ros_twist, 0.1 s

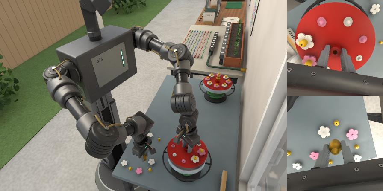R 401 -120 875, 0 0 -100, 9 -100 0, 29. L 590 -3 981, 0 0 -100, -95 31 0, 27. Base. Camera 884 -545 1805, -56 55 -62, 75 65 -10

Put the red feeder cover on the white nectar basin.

right_twist: {linear: {x: 0.000, y: 0.000, z: 0.000}, angular: {x: 0.00, y: 0.00, z: 0.00}}
right_gripper: {position: 0.000}
left_twist: {linear: {x: -0.002, y: 0.000, z: -0.044}, angular: {x: 0.00, y: 0.00, z: 0.00}}
left_gripper: {position: 0.000}
cmd_vel: {linear: {x: 0.000, y: 0.000}, angular: {z: 0.00}}
